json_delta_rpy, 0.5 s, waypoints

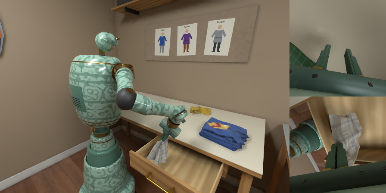R 99 -506 849, -1 42 -91, -2 -91 -42, 2. L 480 159 940, 34 -16 -93, -91 -31 -27, 34. Base. Camera -503 -886 1320, 72 63 -29, 65 -76 -1

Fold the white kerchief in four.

{"right": {"position": {"x": 32.8, "y": 41.3, "z": 91.2}, "rotation": {"roll": -2.8, "pitch": -0.2, "yaw": 0.0}, "grip": 0.05}, "left": {"position": {"x": 0.5, "y": 0.0, "z": -0.1}}, "base": {"forward": 0.2, "left": 0.1, "turn_left": 0.0}}
